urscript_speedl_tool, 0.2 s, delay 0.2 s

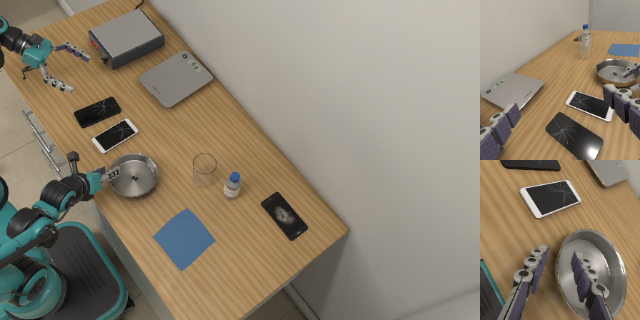R -231 1282 618, 31 70 64, 94 -33 -10, 38. L -328 1149 872, 89 39 -22, -21 -5 -98, 116. Camera 1330, 12 88 47, 99 -13 0

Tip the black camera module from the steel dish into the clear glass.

speedl(in_tool([0.000, 0.000, 0.000, 0.00, 0.00, 0.00]), a=5) # right
rq_move(172) # right
speedl(in_tool([0.000, 0.002, -0.002, 0.00, 0.00, 0.00]), a=5) # left
rq_move(0) # left
